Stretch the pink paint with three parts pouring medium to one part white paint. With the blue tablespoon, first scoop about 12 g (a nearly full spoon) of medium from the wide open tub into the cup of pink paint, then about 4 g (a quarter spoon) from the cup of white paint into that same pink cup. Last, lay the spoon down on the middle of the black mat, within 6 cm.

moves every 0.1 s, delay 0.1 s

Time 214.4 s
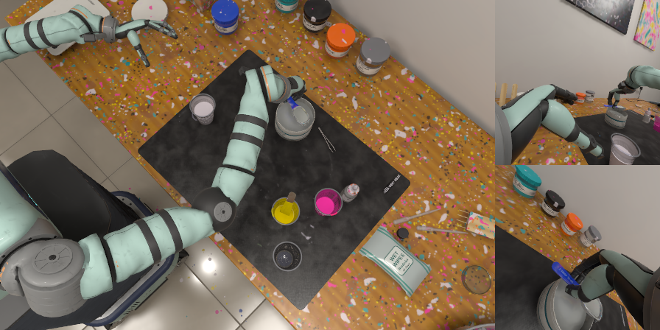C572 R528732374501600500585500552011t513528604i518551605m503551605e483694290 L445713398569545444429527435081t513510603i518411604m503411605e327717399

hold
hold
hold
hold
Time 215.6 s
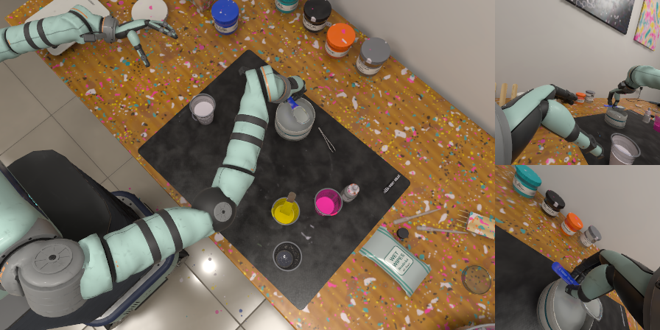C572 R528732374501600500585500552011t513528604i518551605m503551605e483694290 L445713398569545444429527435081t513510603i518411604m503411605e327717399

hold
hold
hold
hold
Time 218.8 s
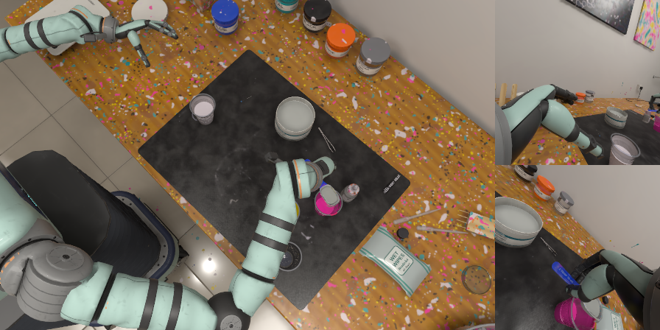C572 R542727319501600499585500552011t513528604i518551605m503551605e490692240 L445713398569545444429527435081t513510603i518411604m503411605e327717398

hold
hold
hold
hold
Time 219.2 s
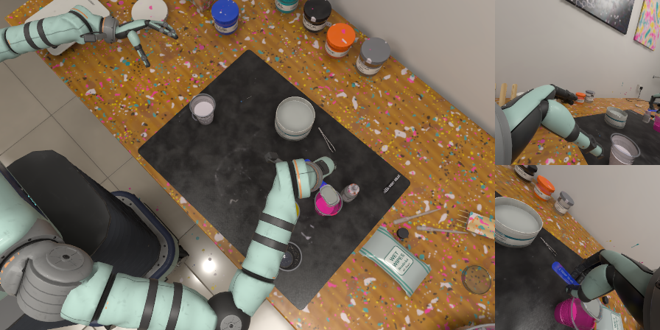C572 R542727319501600499585500552011t513528604i518551605m503551605e490692240 L445713398569545444429527435081t513510603i518411604m503411605e327717398

hold
hold
hold
hold
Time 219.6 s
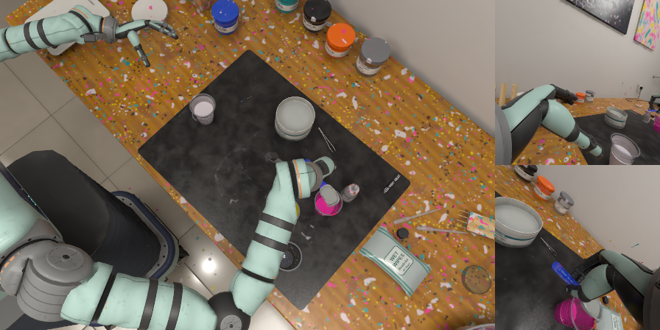C572 R542727319501600499585500552011t513528604i518551605m503551605e490692240 L445713398569545444429527435081t513510603i518411604m503411605e327717398

hold
hold
hold
hold
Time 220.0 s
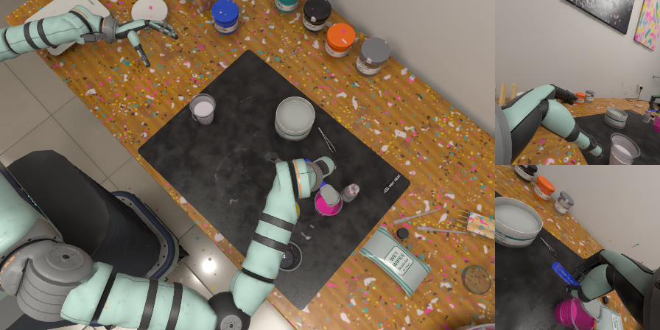C572 R542727319501600499585500552011t513528604i518551605m503551605e490692240 L445713398569545444429527435081t513510603i518411604m503411605e327717398

hold
hold
hold
hold
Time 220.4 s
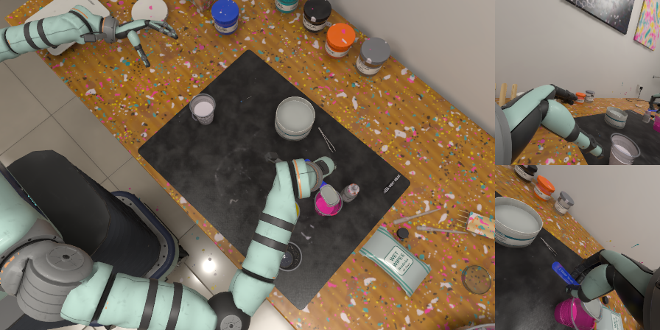C572 R542727319501600499585500552011t513528604i518551605m503551605e490692240 L445713398569545444429527435081t513510603i518411604m503411605e327717398

hold
hold
R498498499502500501500
R499497499504500502500
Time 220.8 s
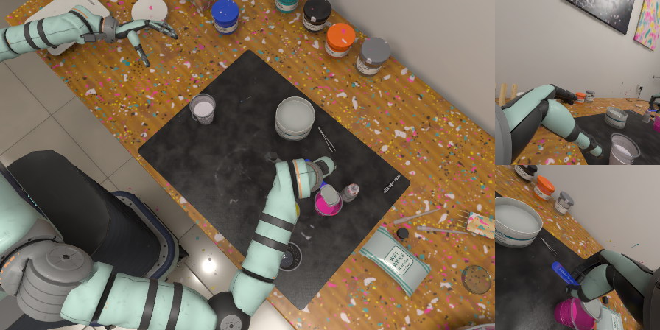C572 R542727319501600500585499552011t513528604i518551605m503551605e490692239 L445713398569545444429527435081t513510603i518411604m503411605e327717398

R499496499507500504500
R499495499511500506500
R500494497514500508500
R500493496516500509500
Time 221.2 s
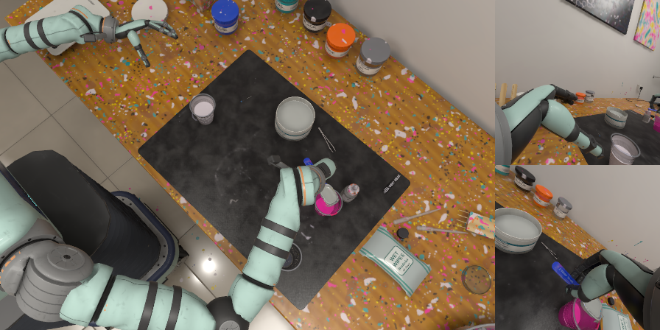C572 R542726319495599510585499552011t513528604i518551605m503551605e489692237 L445713398569545444429527435081t513510603i518411604m503411605e327717398

R501492495517500509500
R502492495517500509500
R502492494516500509500
R502492493516500509500
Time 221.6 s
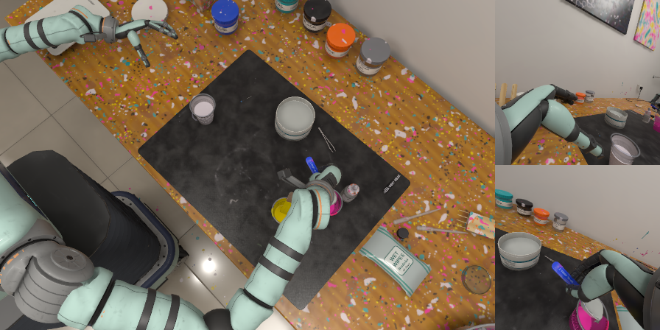C572 R542723318480591537586498552011t513528604i518551605m503551605e486695231 L445713398569545444429527435081t513510603i518411604m503411605e327717398

R503492493516500509500
R503493493517500509500
R503493492517500509500
R503493491516501509500
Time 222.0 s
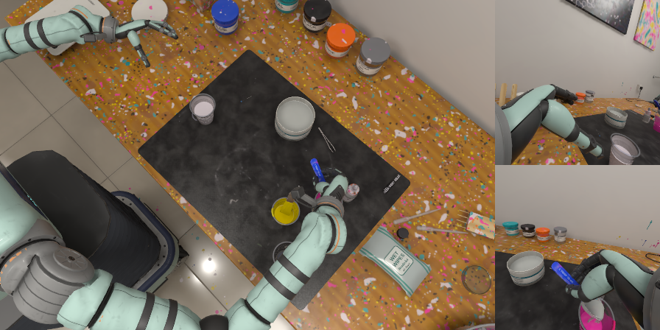C572 R544720316468575558586497551011t513528604i518551605m503551605e484700229 L445713398569545444429527435081t513510603i518411604m503411605e327717398

R503495491516500509500
R504495492516500509500
R504496491516500509500
R504496490516500509500
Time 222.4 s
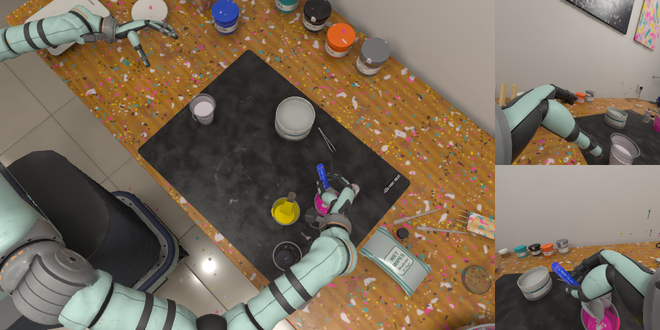C572 R545718313460557572586497550011t513528604i518551605m503551605e482704230 L445713398569545444429527435081t513510603i518411604m503411605e327717398

R503497491516500509500
R503497492515500508500
R503497493512500507500
R502498495509500505500
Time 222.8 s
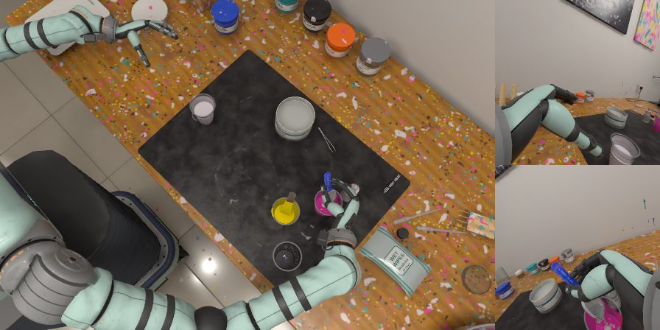C572 R548716309453530583587497550011t513528604i518551605m503551605e480710234 L445713398569545444429527435081t513510603i518411604m503411605e327717398

R500498497506500503500
hold
hold
hold
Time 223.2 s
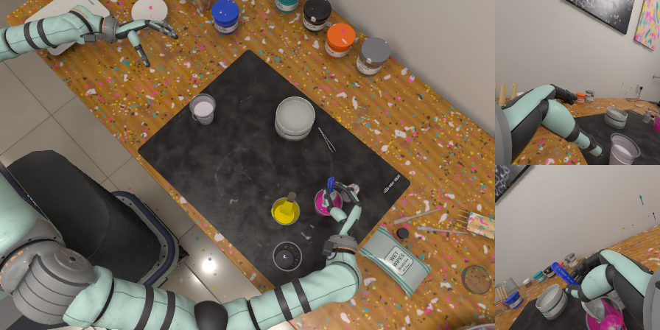C572 R548716308452522585587497550011t513528604i518551605m503551605e480710235 L445713398569545444429527435081t513510603i518411604m503411605e327717398

hold
hold
hold
hold
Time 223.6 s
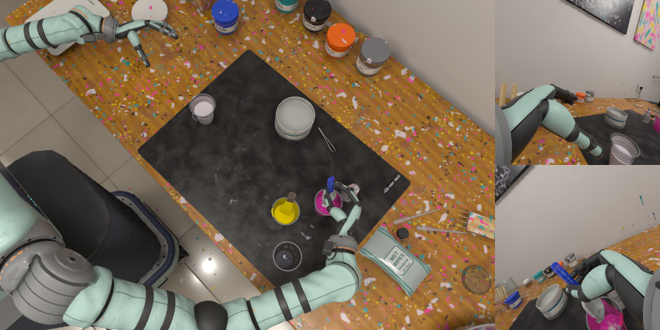C572 R548716308452522585587497550011t513528604i518551605m503551605e480710235 L445713398569545444429527435081t513510603i518411604m503411605e327717398

hold
hold
hold
hold
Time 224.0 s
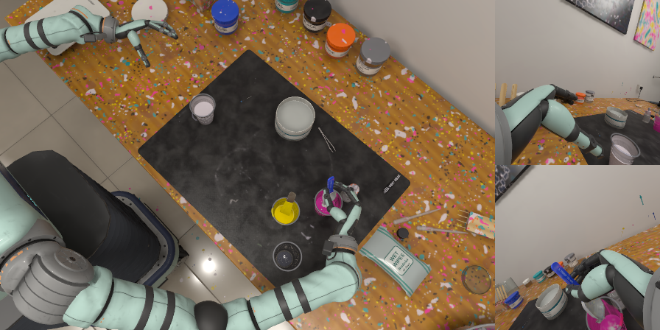C572 R548716308452522585587497550011t513528604i518551605m503551605e480710235 L445713398569545444429527435081t513510603i518411604m503411605e327717398

hold
hold
hold
hold
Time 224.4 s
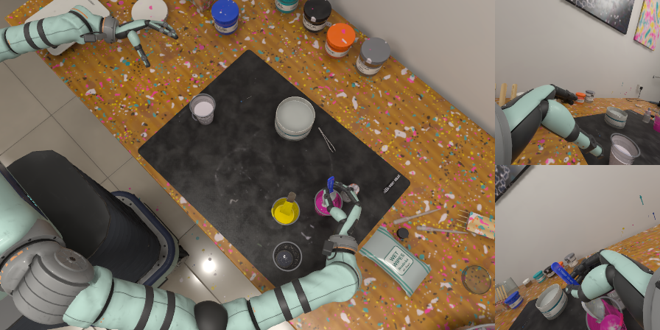C572 R548716308452522585587497550011t513528604i518551605m503551605e480710235 L445713398569545444429527435081t513510603i518411604m503411605e327717398

hold
hold
hold
hold
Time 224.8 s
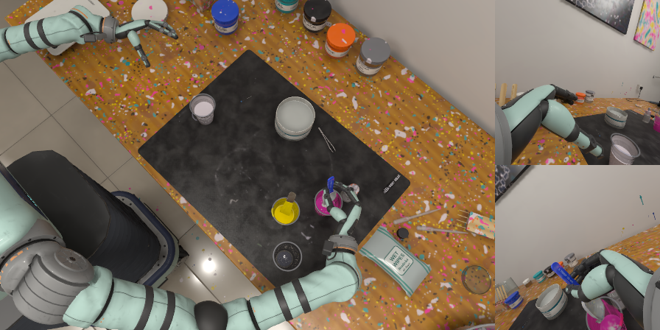C572 R548716308452522585587497550011t513528604i518551605m503551605e480710235 L445713398569545444429527435081t513510603i518411604m503411605e327717398

hold
hold
hold
hold
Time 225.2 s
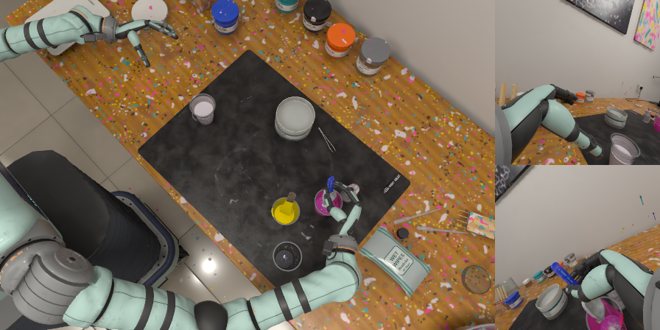C572 R548716308452522585587497550011t513528604i518551605m503551605e480710235 L445713398569545444429527435081t513510603i518411604m503411605e327717398

R498498501499500499500
R497497502496500498500
R496496504492500496500
R495495506489500494500
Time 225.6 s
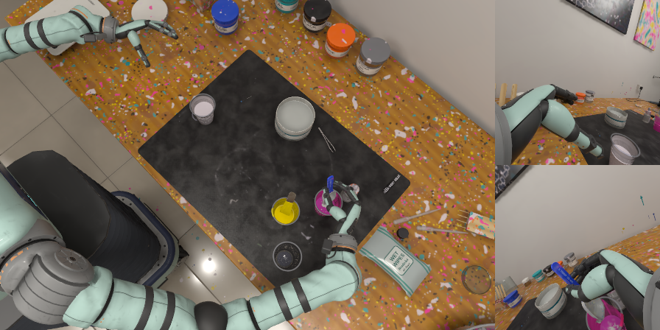C572 R548716308453527584587497550011t513528604i518551605m503551605e480709234 L445713398569545444429527435081t513510603i518411604m503411605e327717398

R494494508487500492500
R493494509485500491500
R492494509485499491500
R490493511487498492500
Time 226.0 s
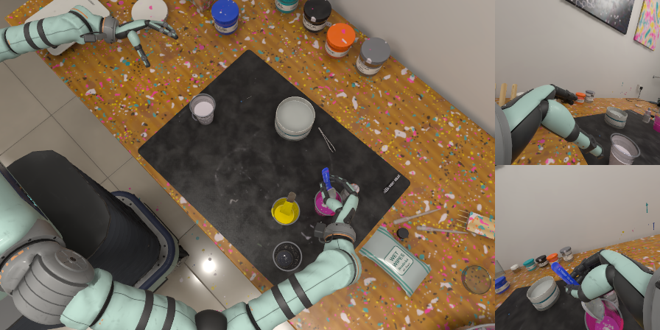C572 R546715312457549576586497550011t513528604i518551605m503551605e482704230 L445713398569545444429527435081t513510603i518411604m503411605e327717398

R484490514490495494500
R477487517493492496500
R470484521496488497500
R465484524499485499500
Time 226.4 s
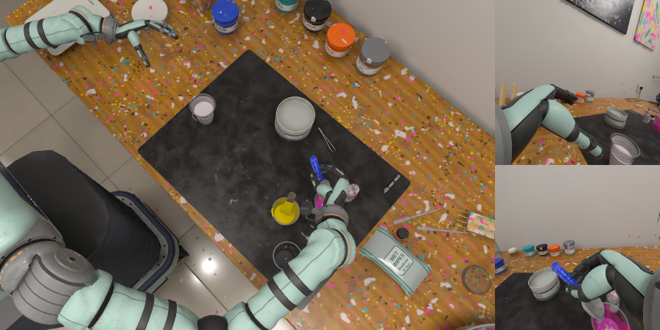C572 R538711318456562565581497558011t513528604i518551605m503551605e484700230 L445713398569545444429527435081t513510603i518411604m503411605e327717398

R462488525501483501500
R461493526501482501500
R460497527501482501500
R459500527501482501500
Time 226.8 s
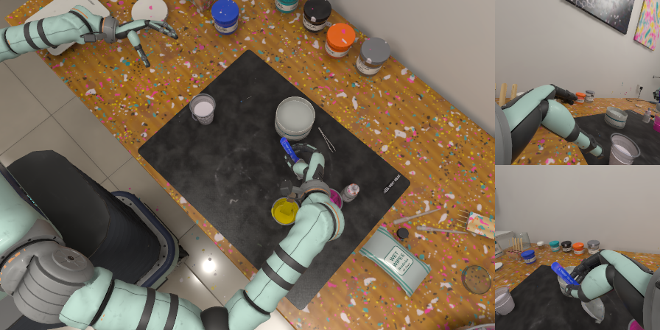C572 R524708328443562553566497575011t513528604i518551605m503551605e485700234 L445713398569545444429527435081t513510603i518411604m503411605e327717398

R459502527501481501500
R460502527501481501500
R460502527501482501500
R460502527500482501500
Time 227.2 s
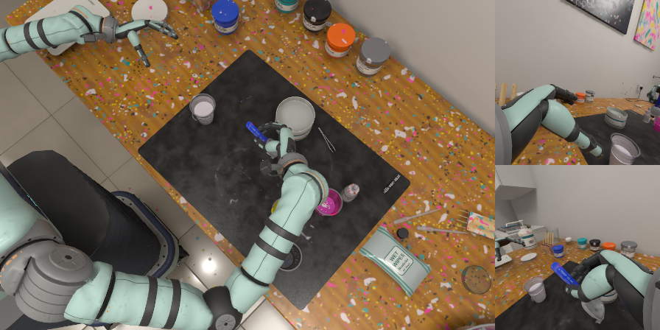C572 R503709341428561534540497592011t513528604i518551605m503551605e487703247 L445713398569545444429527435081t513510603i518411604m503411605e327717398

R461502526500482501500
R461502526501482501500
R461502527501482501500
R462502527500482501500
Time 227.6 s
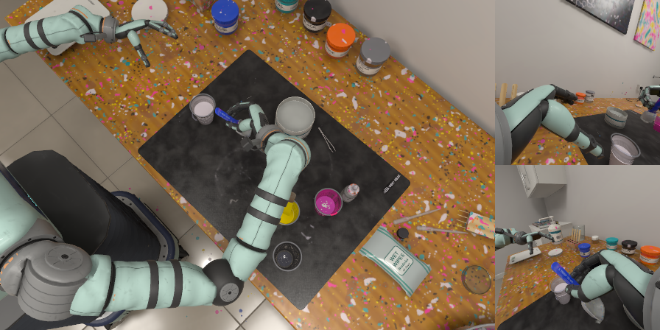C572 R486711352420559513514497599011t513528604i518551605m503551605e486704262 L445713398569545444429527435081t513510603i518411604m503411605e327717398

R462503527500482501500
R462502526500483501500
R466502523500485501500
R471501519500487500500
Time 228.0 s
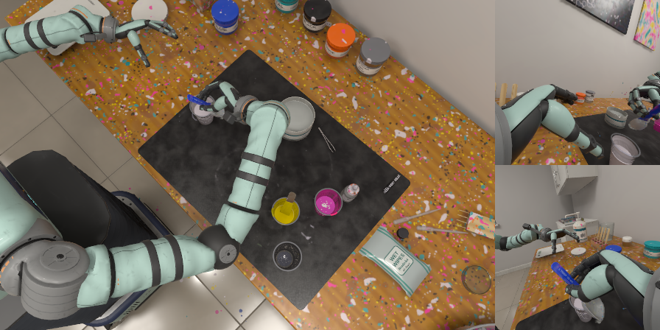C572 R470713363419558491487497599011t513528604i518551605m503551605e483703279 L445713398569545444429527435081t513510603i518411604m503411605e327717398

R480500513500490500500
R488500508500494500500
R494499503
hold
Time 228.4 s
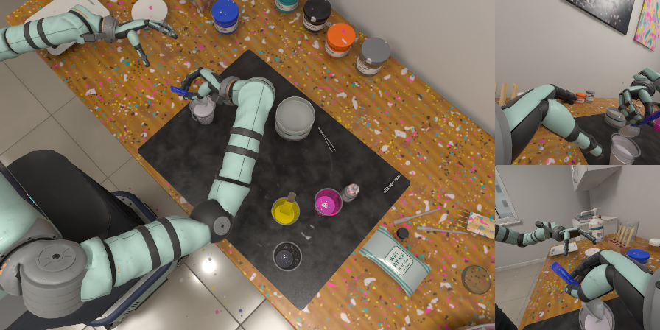C572 R462714368421557480474497596011t513528604i518551605m503551605e481702286 L445713398569545444429527435081t513510603i518411604m503411605e327717398

hold
hold
hold
hold
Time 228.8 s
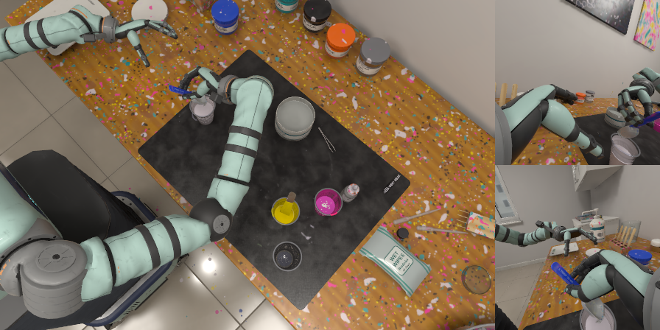C572 R462714369421558480474497596011t513528604i518551605m503551605e481702287 L445713398569545444429527435081t513510603i518411604m503411605e327717398

R500499498
hold
R500498499
hold
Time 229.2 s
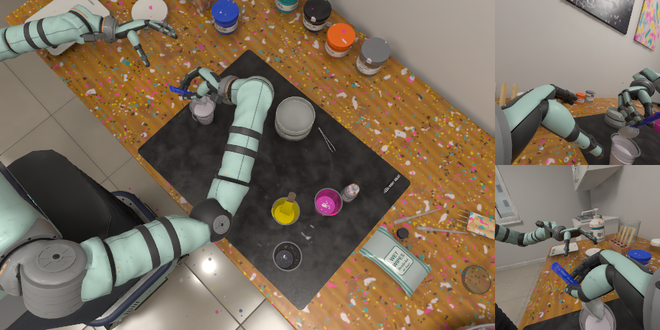C572 R462714368421558480474497596011t513528604i518551605m503551605e481702287 L445713398569545444429527435081t513510603i518411604m503411605e327717398

hold
hold
hold
Rt502515495i499489496m501493497
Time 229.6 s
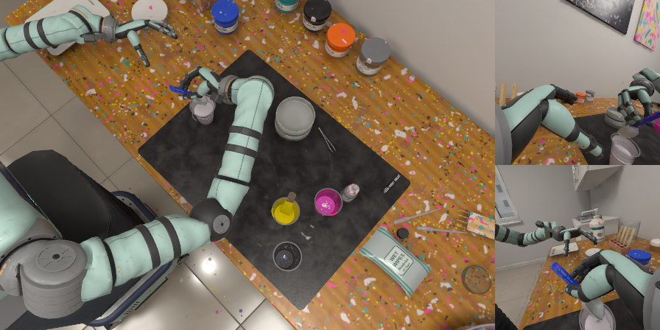C572 R462714369421558480474497596011t513528604i518551605m503551605e481702287 L445713398569545444429527435081t513510603i518411604m503411605e327717398

hold
R499500498
R500502498
R500506499
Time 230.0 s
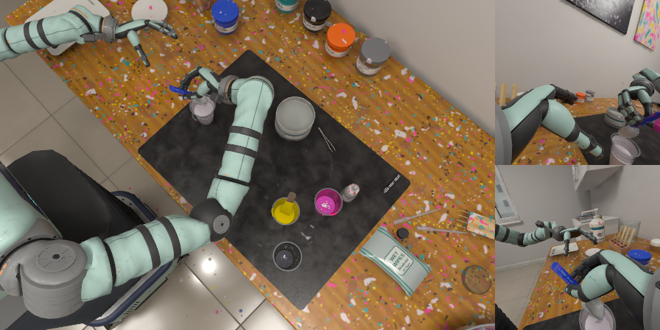C572 R462714368421558480474497596011t513527604i518551605m504551605e481702286 L445713398569545444429527435081t513510603i518411604m503411605e327717398

R500512499
R500516499
R500519499501500500500
R500520499
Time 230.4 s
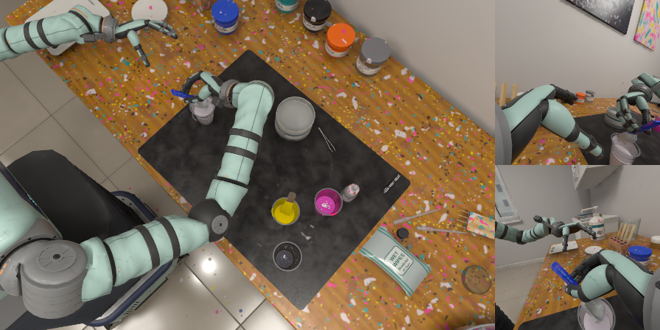C572 R462719368421557480474497596011t513527604i518551605m504551605e479704287 L445713398569545444429527435081t513510603i518411604m503411605e327717398

R500519499
R500516499
R500511499
R500506499
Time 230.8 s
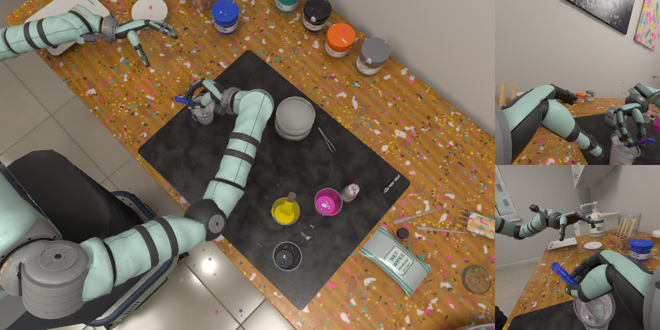C572 R463729369420557481474496596011t513527604i518551605m504551605e477707288 L445713398569545444429527435081t513510603i518411604m503411605e327717398

hold
R499499499
hold
hold
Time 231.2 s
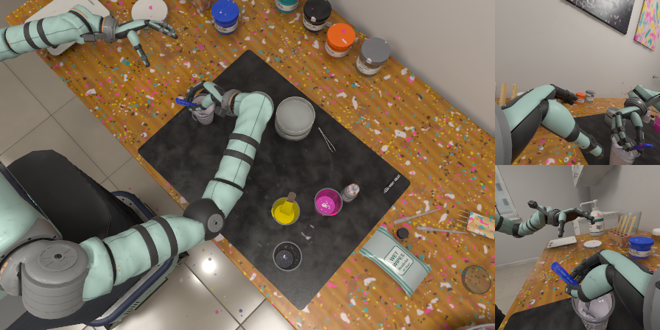C572 R463730369421558481474496596011t513527604i518551605m504551605e476707288 L445713398569545444429527435081t513510603i518411604m503411605e327717398

hold
R499498498500500498500
R497498498501500495500
R496498498502500492500
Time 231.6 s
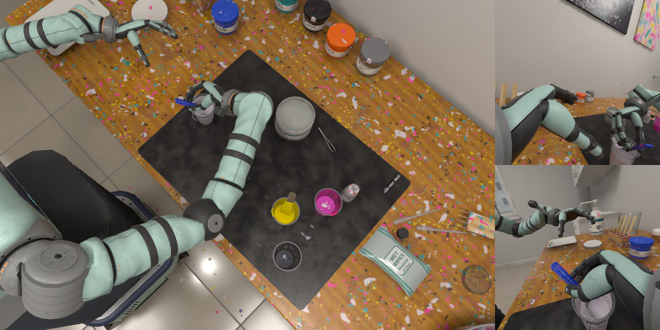C572 R463730369422559481474497596011t513527604i518551605m504551605e477708287 L445713398569545444429527435081t513510603i518411604m503411605e327717398

R494497497503500488500
R492497497504500486500
R492497497505500484500
R493496497504500486500
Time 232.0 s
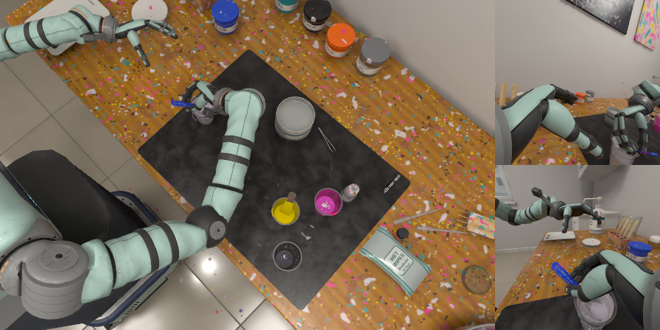C572 R461730368432572484473497596011t513527604i518551605m504551605e478708283 L445713398569545444429527435081t513510603i518411604m503411605e327717398

R495497498503500489500
R496497498502500493500
R497498498501500496500
R498497499501499495500
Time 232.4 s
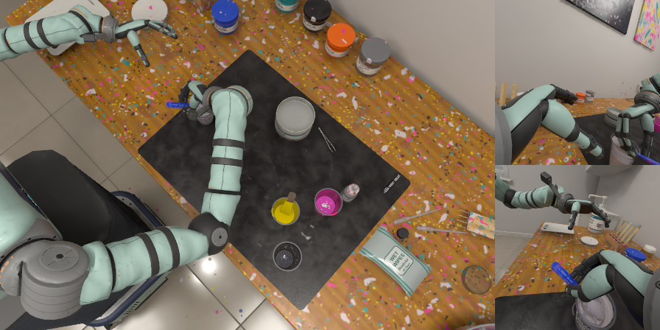C572 R459730368446583488473497596011t513527604i518551605m504551605e479709280 L445713398569545444429527435081t513510603i518411604m503411605e327717398

R498496499502499493500t501516495m500495498
R496493498502500490500
R495489497503501488500
R496486498503500488500
